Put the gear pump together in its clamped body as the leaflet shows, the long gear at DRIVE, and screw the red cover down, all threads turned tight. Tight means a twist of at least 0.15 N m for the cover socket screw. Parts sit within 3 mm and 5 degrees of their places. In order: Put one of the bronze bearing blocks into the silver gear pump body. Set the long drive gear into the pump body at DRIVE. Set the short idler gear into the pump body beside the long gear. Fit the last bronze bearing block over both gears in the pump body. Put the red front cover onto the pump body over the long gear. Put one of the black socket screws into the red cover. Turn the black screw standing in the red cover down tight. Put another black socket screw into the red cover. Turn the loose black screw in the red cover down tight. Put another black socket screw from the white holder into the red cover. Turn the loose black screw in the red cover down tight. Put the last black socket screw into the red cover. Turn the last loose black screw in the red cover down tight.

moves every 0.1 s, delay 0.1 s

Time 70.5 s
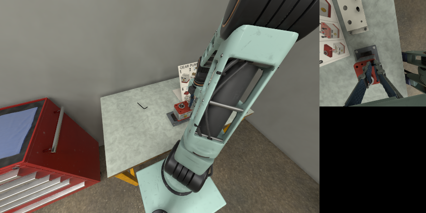C550 R551632361500600500531500405010e535505296

R500501500500558500500
R500501500500558500500
R500501500500560500500
R500501500500559500500
R500501500500556500500
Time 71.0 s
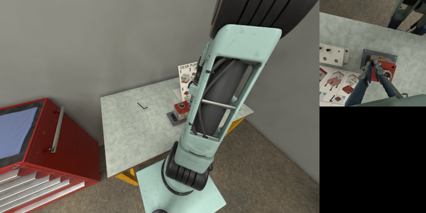C550 R551632361500600500429500430010e531505297

R501501500500543500500e499500501
R501501500500525500511
R501500500500503500500
R500500500500483500500
R500499500500463500500
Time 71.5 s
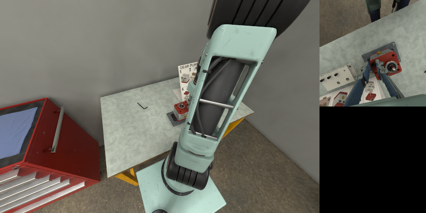C550 R551632361500600499405500470022e530505298

R500499500500448500500
R500500501500442500500
R500500500500441500500
R500500500500441501500
R500500500500441500500
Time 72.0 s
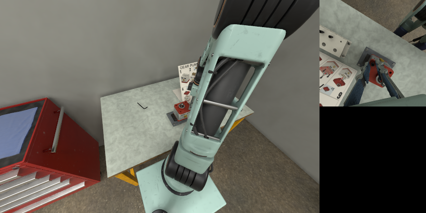C550 R551632361500600500472500404022e532505297

R500500500500440500500e510501497
R500500500500442500500
R501500500500442500500
R499500500500442500500
R499500500500441500500
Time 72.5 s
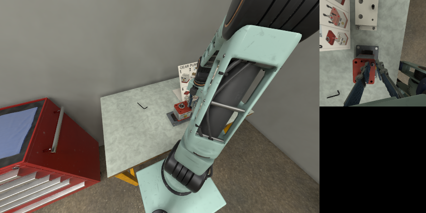C550 R551632361500600500574500433022e536505295

R500500500500440500500
R501501500499440500500e511502498
R500500500500440500500
R500500500500442500500
R500500500500440500500
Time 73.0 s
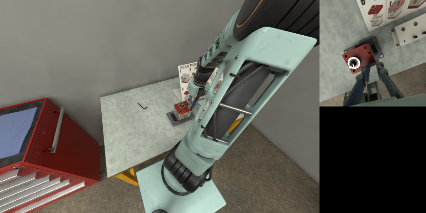C550 R550631361499600500593501537022e540506294

R500500500500441500500e513502497
R500500500500441500500
R500500500500441500500
R500500500500441500500
R500500500500441500500
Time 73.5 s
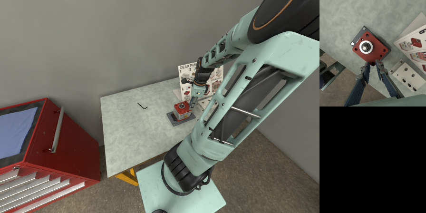C550 R551632361500600500508500600022e546507293

R500500500500443500500e518505496
R500501500500456500500
R501500500500473500478
R500500500500495500500
R499500500500516500500
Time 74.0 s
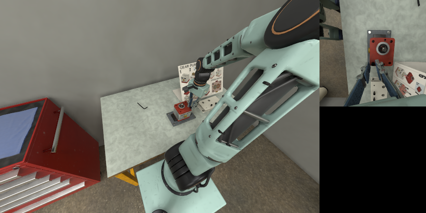C550 R551632361500600500436500577017e553509291

R500500499500537500500
R500500499500552500500
R500500499500557500500
R500500500500559500500
R500500500500560500500
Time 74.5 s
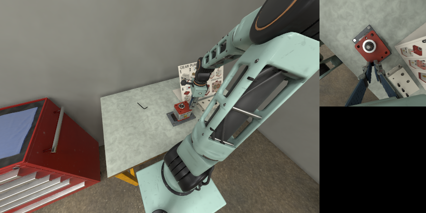C550 R551632361500600500512500599010e547507292

R500500500500560500500
R500500500500559500500e492499502
R500500500500558500500
R500500500500560500500
R500500500500559500500
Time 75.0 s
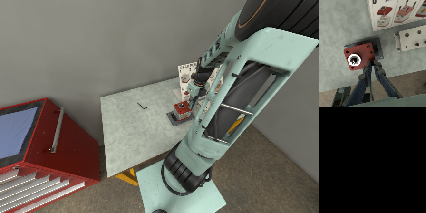C550 R550632361500600500595500532010e541506294

R501500500500559500500
R501500500500560500500
R501500500500559500500
R501500500500559500500
R501500500500559500500
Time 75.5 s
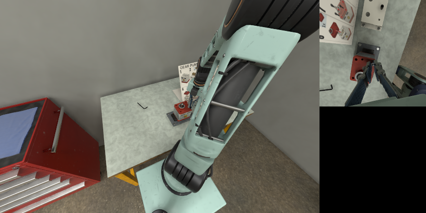C550 R551632361499600500571500429010e536505296

R501500500500559500500e496500501
R501500500500559500500
R501500500500559500500
R501500500500559500500
R501500499500559500500
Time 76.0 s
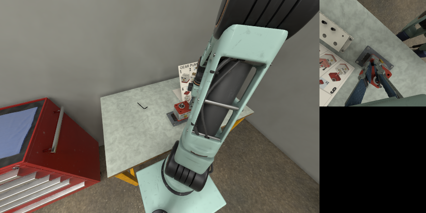C550 R550632361499600500468499405010e533505297

R501500499500559499500
R501500499500556499500
R501500499500545500500
R501500499500529500500
R501500499500514500500
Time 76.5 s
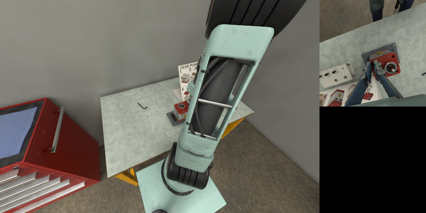C550 R551632361499600500404499472010e529505298

hold
hold
R501500499499491500511e505500499
R501500499499479499500
R501500499500462500500
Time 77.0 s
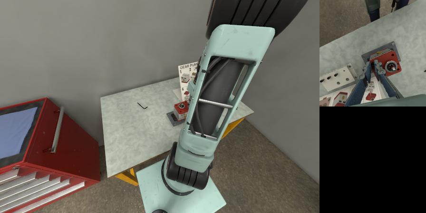C550 R551632361500600499404499471017e529505298

R499500500500447500500
R499500500500442500500
R500500500500441500500
R500500500500442500500
R500500500500441500500
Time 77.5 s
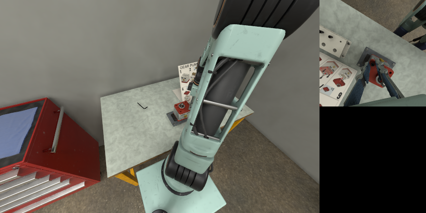C550 R551632361500600500472500404022e532505297

R500500500500440500500e510501498
R500500500499441500500
R500500500499441500500
R499500501500441501500
R500500500500440501500
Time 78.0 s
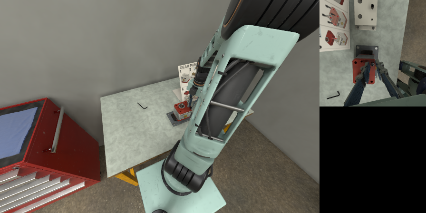C550 R550632361500600499574500433022e536505296

R501500500500440500500
R500500500500441500500e511501497
R499500500500442500500
R501500500500442500500
R500500500500441500500
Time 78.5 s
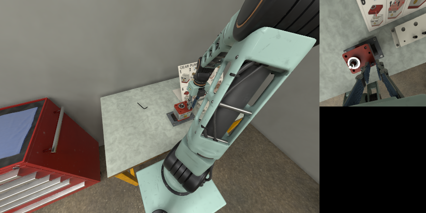C550 R551632361500600500593501537022e540506295

R500500500500441500500
R500500500500441500500e513503496
R500500500500440500500
R500500500500441500500
R499501500500441500500
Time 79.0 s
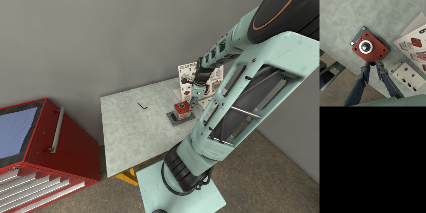C550 R551632361500600500508500600022e546507293

R500501500500443500500e518505496
R500500500500456500500
R500500500500473500478
R499500500500496500500
R500500500500516500500
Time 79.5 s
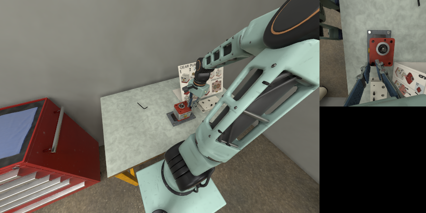C550 R550632361500600500436500577018e553509291

R500500500500536500500
R501500500500552500500
R501500500500559500500
R501500500500559500500
R501500500500559500500
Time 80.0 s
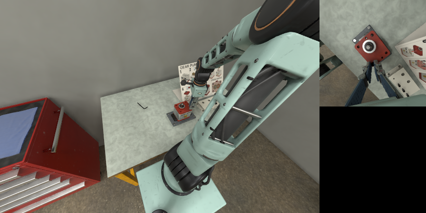C550 R551632361500600500513500599010e547507293

R501500499500560500500
R501500499500559500500e491498502
R501500499500560500500
R501500499500558500500
R501500500500560500500
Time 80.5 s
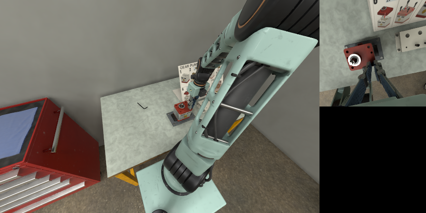C550 R551632361499600500595501532010e541506294

R501500500499559500500
R501500500499559500500
R501500499500559500500
R501500499500559499500e494499500
R501500499500560499500
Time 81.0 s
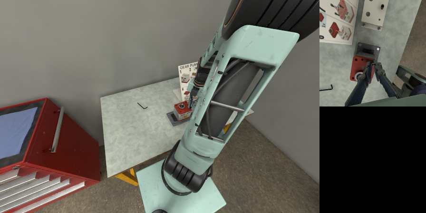C550 R551632361499600500571500429010e536505296

R501500499500559500500
R501500500500558500500
R501500500500558500500
R501500500500560500500
R501500500500559500500
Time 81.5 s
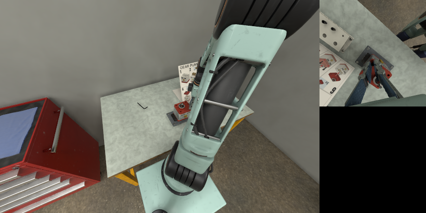C550 R551632361499600500468500405010e532505297

R501500500500560500500
R501500500499558500500e497500501
R501500500499544500500
R501499500500527500511
R501499500500505499500
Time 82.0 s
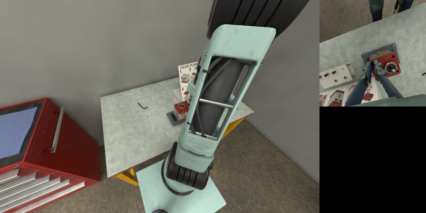C550 R551632361499600499404499471011e530505298

R500500500500485500500
R499501500500463500500
R500501499500448500500
R500500500500441500500
R500500500500442500500
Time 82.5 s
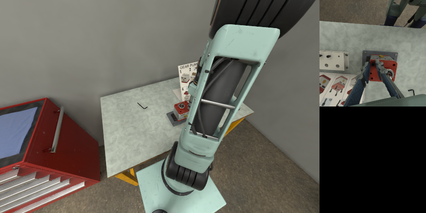C550 R551632361500600500434500425022e531505298

R500500500500440500500
R499500500500440500500e509500498
R500500500500440500500
R500500500500440500500
R500500500500440500500
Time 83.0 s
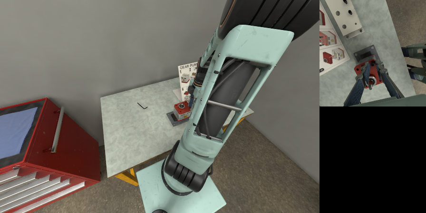C550 R551632361500600500538500407022e534505296

R500500500500440500500
R500500500500440500500
R500500500500441500500e511502497
R500500500500441500500
R500500500500440500500
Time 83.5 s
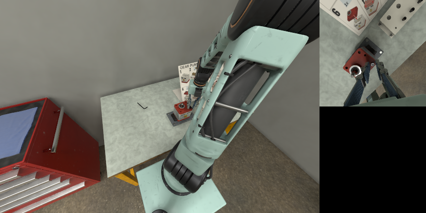C550 R551632361499600500600501493022e538505295

R499500500500440500500
R500500500500441500500
R501500500500441500500e513502497
R500500500500441500500
R500500500500440500500
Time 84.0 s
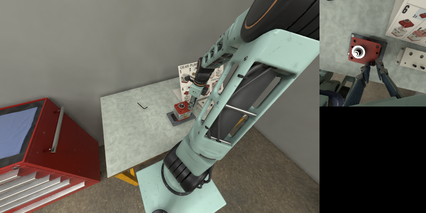C550 R551632361499600500550501586022e544506294

R499500500500440500500
R500500500500441500500e516505496
R500500500500444500500
R500501500500457500500
R500500500500473500500
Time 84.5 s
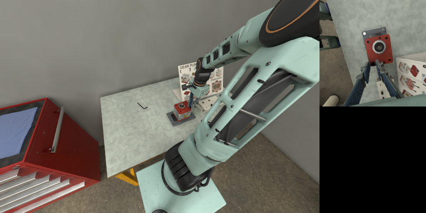C550 R550632361499600500447500585022e551508292

R500500500500487500500
R500500500500496500500
hold
hold
R500500500501510500478
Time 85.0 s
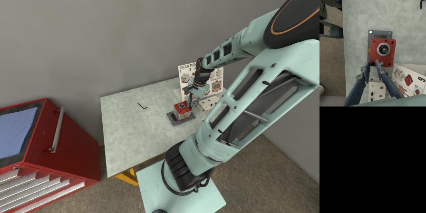C550 R550632361500600499433500574022e554509291

R500500500501522500500
R500500499500538500500
R500500500500551500500
R500500500500557500500
R500500500500559500500
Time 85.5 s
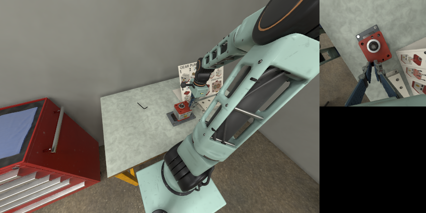C550 R551632361500600500490500600011e548507292

R500500500500560500500e490498503
R500500500500560500500
R500500500500560501500
R500500500500559500500
R500500500500558500500
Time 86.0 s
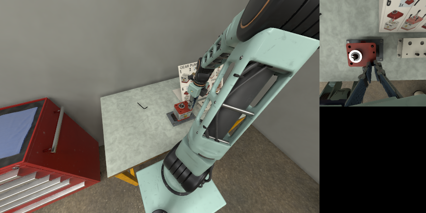C550 R551632361499600500585500552010e542506294

R500500500500560500500
R501500500500559500500
R501500500500559500500
R501500500500559500500
R501500500500559500500e496500502
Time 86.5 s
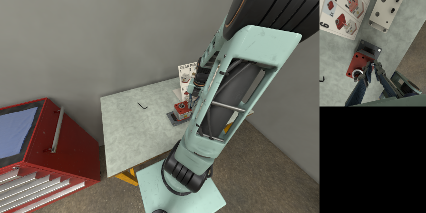C550 R551632361500600500584500446010e537505296

R501500500500559500500
R501500500500559500500
R501500500500558500500
R501500500500559500500
R501500500500559500500
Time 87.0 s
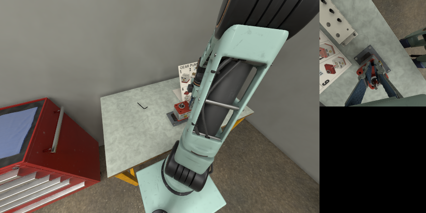C550 R550632361500600499490499401010e533505297

R501500499500559500500
R501500499500559500500
R501500499500556500500e496500501
R501500499500545500500
R501500499500528500511
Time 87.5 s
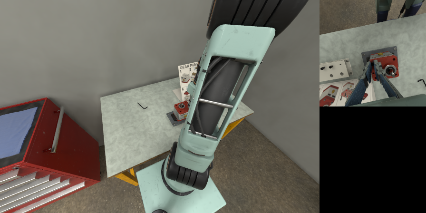C550 R551632361499600500408499461010e530505298

R501500499500505499500
R501500499500484499500
R500500500500464500500
R499500500499449500500
R500500500499442500500
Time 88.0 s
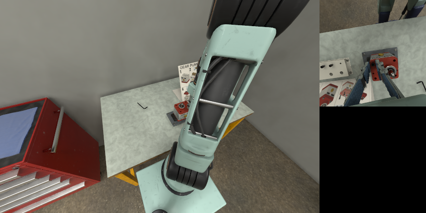C550 R551632361500600500419500441022e530505298

R500500500500441500500
R500500500500441500500e510500497
R500500500500442500500
R500500500500441501500
R499500500500441501500
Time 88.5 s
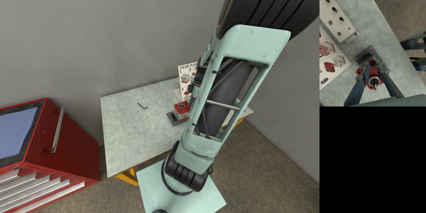C550 R551632361500600500517500401022e533505297

R500500500500441500500
R500500500500441500500
R500500500500441500500
R500500500500441500500e510501497
R500500500500441500500
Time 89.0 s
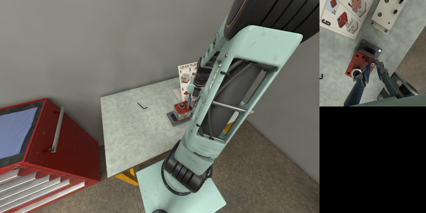C550 R551632361499600500596500472022e537505296

R501500500500442500500
R500500500500441500500
R500500500500440500500
R500500500500441500500e513503496
R500500500500441500500
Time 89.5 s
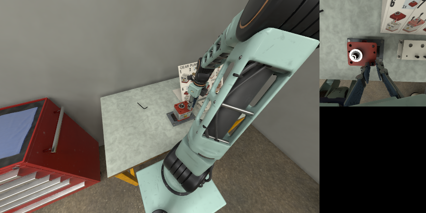C550 R551632361499600500568501573022e542506294

R500500500500441500500
R499500500500440500500
R500500500500441500500e516504496
R500500500500444500500
R500501500500456500500
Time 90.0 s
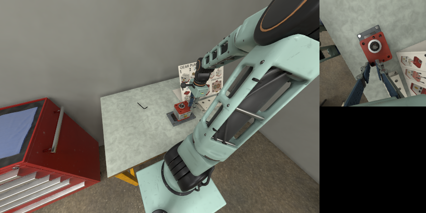C550 R551632361500600500465500594022e549508292

R500501500500471500478
R500500500500486500500
hold
hold
R501500500500500500500
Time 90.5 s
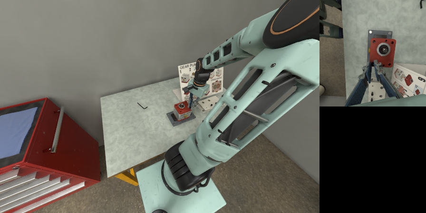C550 R550632361500600500433500574011e553509292

hold
hold
hold
R500500500500508500500
R500500500500518500500
